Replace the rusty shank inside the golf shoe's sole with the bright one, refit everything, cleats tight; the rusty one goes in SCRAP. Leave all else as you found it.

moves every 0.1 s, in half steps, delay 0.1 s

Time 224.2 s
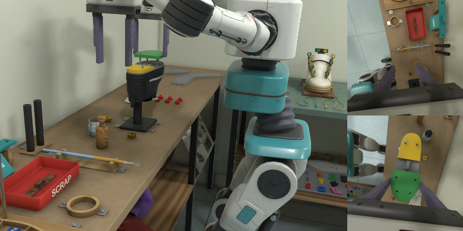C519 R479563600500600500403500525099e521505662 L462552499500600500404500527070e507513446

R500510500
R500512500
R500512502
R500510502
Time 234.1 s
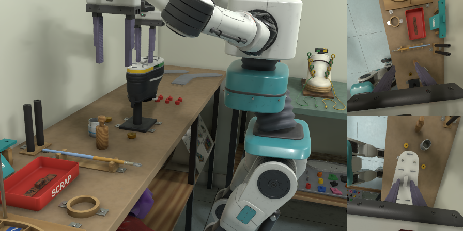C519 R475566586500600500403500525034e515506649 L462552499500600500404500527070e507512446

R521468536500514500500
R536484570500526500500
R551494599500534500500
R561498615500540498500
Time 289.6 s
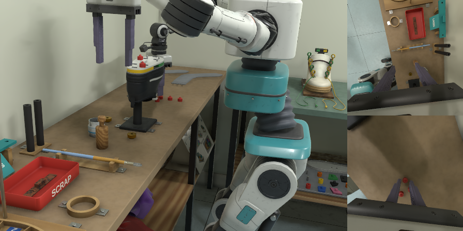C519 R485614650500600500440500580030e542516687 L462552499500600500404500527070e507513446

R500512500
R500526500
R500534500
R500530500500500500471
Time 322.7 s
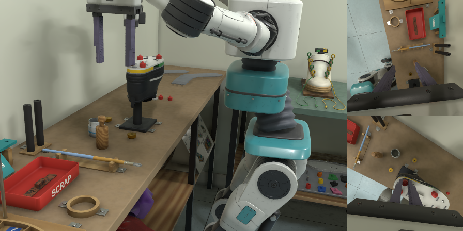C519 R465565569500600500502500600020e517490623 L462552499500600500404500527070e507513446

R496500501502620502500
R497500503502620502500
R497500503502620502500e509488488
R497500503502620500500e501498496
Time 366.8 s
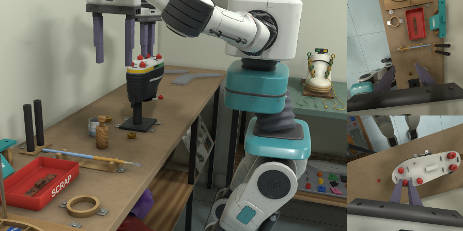C519 R475565610500600500426500433020e525503666 L462552499500600500404500527070e507513446

R500500500500618500500
R500500500500618500500e506476492
R500500500500620500500
R498500500500620500500
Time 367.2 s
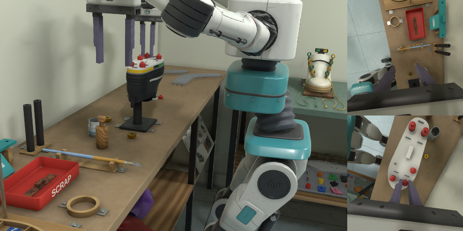C519 R476565610500600500401500515020e527498665 L462552499500600500404500527070e507513446

R498500500500620500500
R498500500500620500500e508472488
R498500500500620500500
R498500500500620500500
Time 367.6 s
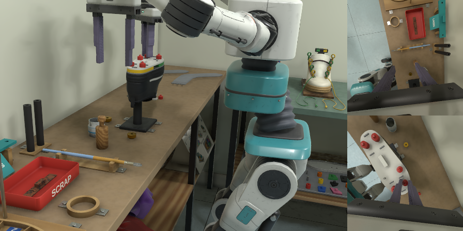C519 R476565610500600500451500587020e528493663 L462552499500600500404500527070e507513446

R498500500500620500500
R498500502500618500500e511472483
R498500502500618500500
R498500502500622500500
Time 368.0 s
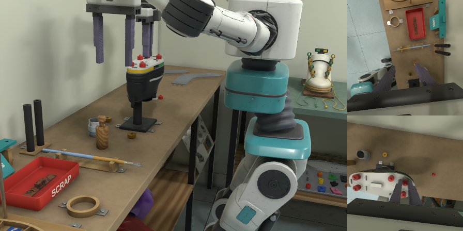C519 R476566610500600500537500593020e530488660 L462552499500600500404500527070e507513446

R498500502500622500500
R500500500500622500500e512466473
R500500500500622500500
R500500498500618500500
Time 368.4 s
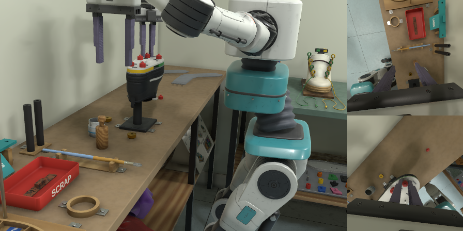C519 R475566610500600500596500529020e533481656 L462552500500600500404500527070e507513446

R500500500500582500500
R498500500500534500500
hold
R498500500500502500500
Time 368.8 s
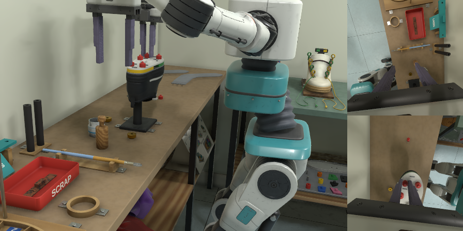C519 R476566610500600500596500472020e534477652 L462552499500600500404500527070e507513446

hold
R498500500500500500510
hold
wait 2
R500498500
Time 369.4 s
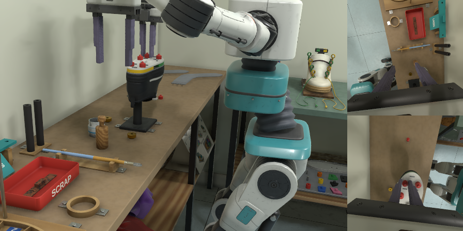C519 R475566610500600500596500471030e534477652 L462552499500600500404500527070e507513446

R500480498
R500458500
R506458519500484500500
R512470544500462500500
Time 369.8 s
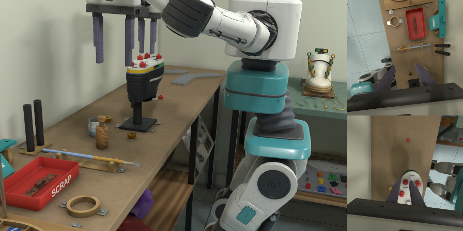C519 R475561610500600500596500471030e535476652 L462552499500600500404500527070e507513446

R520482578500442500500
R526490607500428500500
R529500620500420500500
R530510622502416500500e551538581
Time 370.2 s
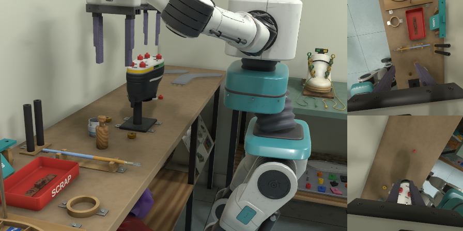C519 R479556626499600500599501511030e543479666 L462552499500600500404500527070e507513446

R527536611502406500500e545546570
R524566597502396500500e534568568
R520596578502394500500e520584563
R513610557502398500500
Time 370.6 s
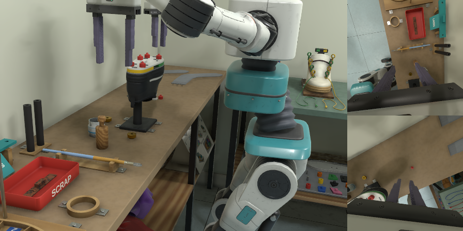C519 R485564650499600499569501573030e553491683 L462552499500600500404500527070e507513446

R508618537502402500500
R506622525500406500500
R504624518500412500500
R503622512500418502500
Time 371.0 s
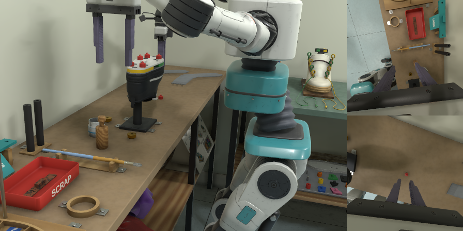C519 R487590660500600500502500600030e554506691 L462552499500600500404500527070e507513446

R501600506500434502500e487554507
R500572502500452502500
R498540500500474500500
R500514500
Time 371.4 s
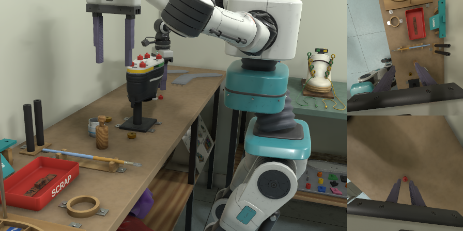C519 R488612661500600500453500588030e551517692 L462552499500600500404500527070e507513446

hold
R500498500500500502500
hold
R500500500
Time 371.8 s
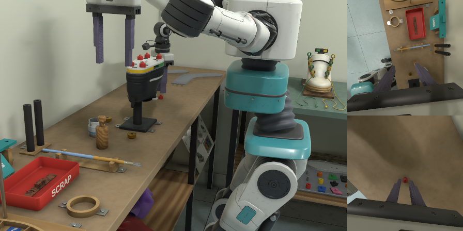C519 R488613661500600500449500586030e550518692 L462552499500600500404500527070e507513446

R500512500
R500526500
R500532500
R500530500500500500471
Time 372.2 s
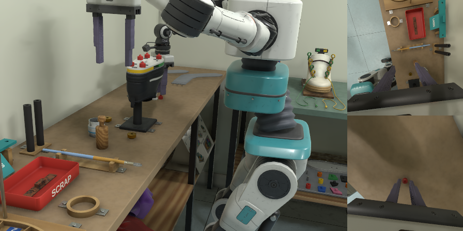C519 R488616661500600500449500586030e550519692 L462552499500600500404500527070e507513446

R500520500
hold
hold
hold
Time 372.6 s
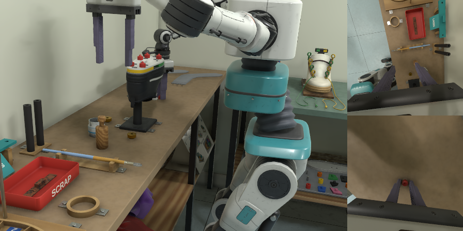C519 R488621661500600500449500586028e549521692 L462552499500600500404500527070e507513446

hold
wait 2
R500478500
R500454500500496500500
R498428498500470500500
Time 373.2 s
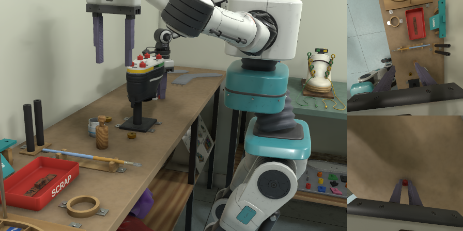C519 R488619661500600500449499586020e549520692 L462552499500600500404500527070e507513446

R499410496500442498500
R500392492500420498500e518458500
R501380487500406498500
R499374478500396498500
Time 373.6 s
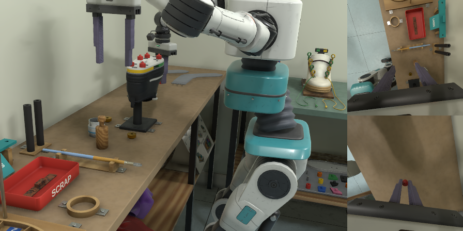C519 R487600660499600500421499561020e553514693 L462552499500600500404500527070e507513446

R499378469500392498500
R499388459500390500500e488462482
R498400447500390500500e480460476
R497414431500390500500e469464470
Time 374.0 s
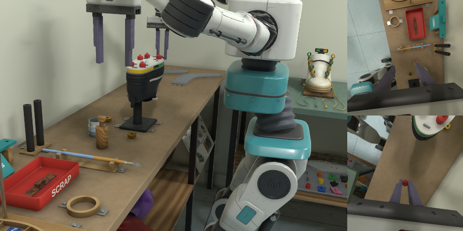C519 R487573654500600500401499485020e554505690 L462552499500600500404500527070e507513446

R496428417500390500500e459468464
R496450400500392500500e447474457
R494470384500396500500e439480448
R494488376500402500500e433486441
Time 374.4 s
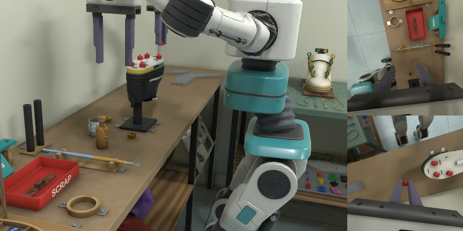C519 R487557636500600500444500417020e545498683 L462552499500600500404500527070e507513446

R496500374500406500500e432494435
R496508374498406500500e431500430
R495514380498408498500e437506428
R495520407498422500500
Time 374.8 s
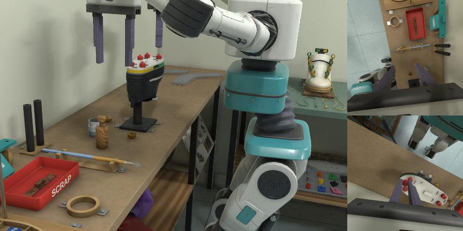C519 R486556609500600501514501401020e530496668 L462552499500600500404500527070e507513446

R496526439498440500500
R498524472498468500500
R501524494
R500524502
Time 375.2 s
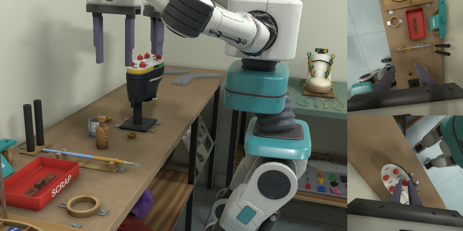C519 R485561594500600500556500417020e522499659 L462552499500600500404500527070e507513446

R498520502500500500500
R500512500
R500506500
hold
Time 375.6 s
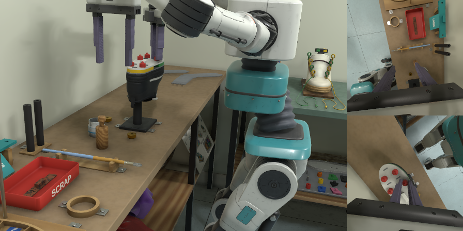C519 R485565594500600500556500417020e521501660 L462552499500600500404500527070e507513446

hold
R498502500500550502500
R498502500500600502500e509476496
R498502500500618500500
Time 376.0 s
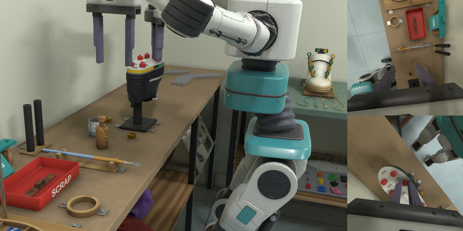C519 R485565594500600500534500406020e522501660 L462552499500600500404500527070e507513446

R498502500500620500500
R498502500500620500500e510470491
R498502500500620500500
R498502498500620500500
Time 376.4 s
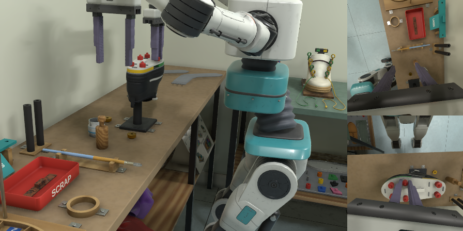C519 R485565594500600500447500415020e524495658 L462551499500600500404500527070e507513446

R498502498500620500500e513468487
R498502498500618500500
R498502498502618500500
R498502498502620500500e514466480
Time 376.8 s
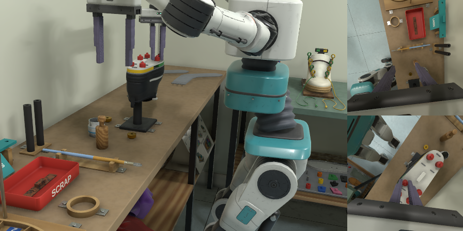C519 R485565594500600500401500488020e527488656 L462552499500600500404500527070e507513446

R498502498500620500500
R496502499500620500500
R496502499500620502500e519464473
R496502499500620502500
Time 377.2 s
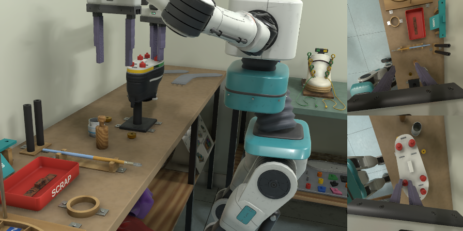C519 R486565594501600500429500570020e530482652 L462552499500600500404500527070e507513446

R496502499500620502500
R496502499500620502500e523464464
R496500501500618502500
R494500501502618502500
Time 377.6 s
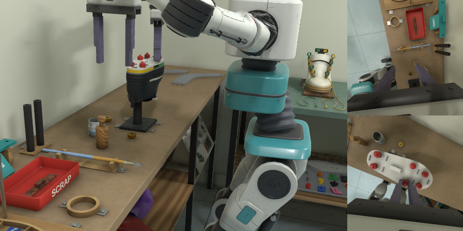C519 R486565594500600499511500599020e534474646 L462552499500600500404500527070e507513446

R494500501502620502500
R494500501502620502500e516476463
R494500501502620502500e508488482
R494500501500620500500e501498494
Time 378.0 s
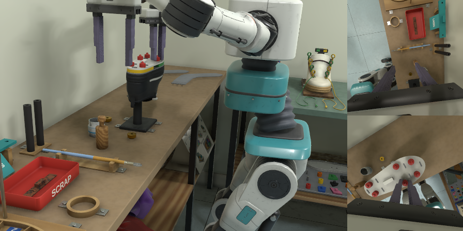C519 R486565594500600500584500554020e539468638 L462551499500600500404500527070e507513446

R497500503500612500510e498502500
R497500503502570500500
Re497502503
hold
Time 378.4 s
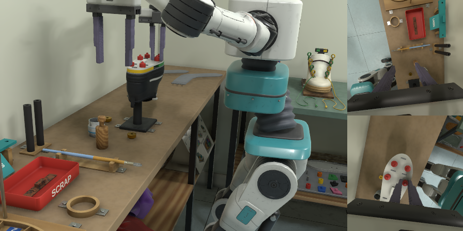C519 R486565594500600500600500492021e539468638 L462552499500600500404500527070e507513446

R498502500500500500500
hold
R502500500500492500500
R500500500500450500500
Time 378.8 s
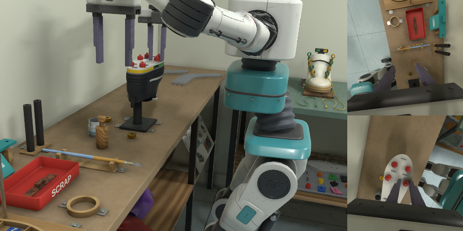C519 R485565594500600500600500492030e538468638 L462552499500600500404500527070e507513446

R500500500500404500500
R500500500500384500500
R500500500500382500500
R500500500500380500500
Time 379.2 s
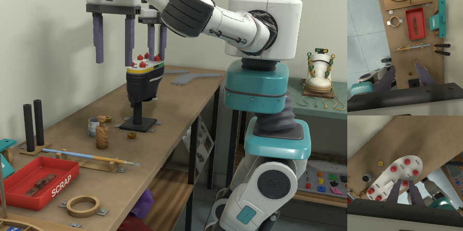C519 R485565594500600500582500558030e535473644 L462552499500600500404500527070e507513446

R500500500500380500500e482532529
R500500500500382500500
R502500500500382500500
R500500500500382500500
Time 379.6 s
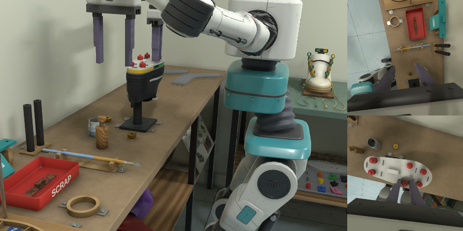C519 R485565594500600500506500600030e531480651 L462552499500600500404500527070e507513446

R500500500500380500500e485530516
R500500500500380498500
R500500500500382498500
R500500500500382500500e487528513
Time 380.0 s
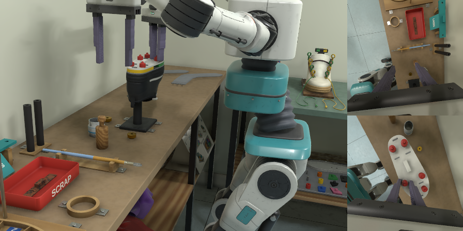C519 R485565594500600500425500566030e527488656 L462552499500600500404500527070e507513446

R500500498500380500500
R502500500500380500500
R500500500500382500500e492526508
R500500500500382500500
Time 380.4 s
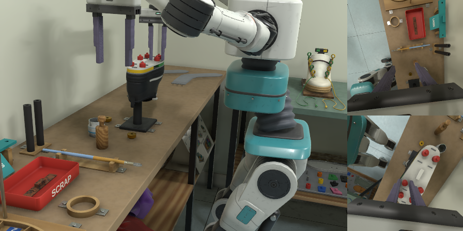C519 R485565594500600500401500483030e524494658 L462552499500600500404500527070e507513446

R500500500500380500500
R500500500500380500500e491522504
R500502500500380500500
R500500500500380500500
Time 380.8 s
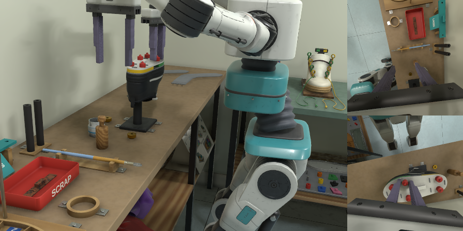C519 R485565594499600500452499412030e522500660 L462552499500600500404500527070e507513446

R500500500500390500470
R500500500502432500500
R502500500502476500500
R500500498500496500500
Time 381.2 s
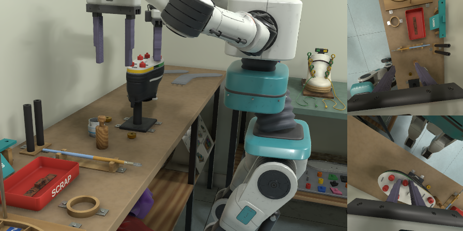C519 R485565594500600500514500401021e520505660 L462552499500600500404500527070e507513446

R500500500
hold
R500500500500508500500
R500500500500550500500e506484499
R500500500500596500500
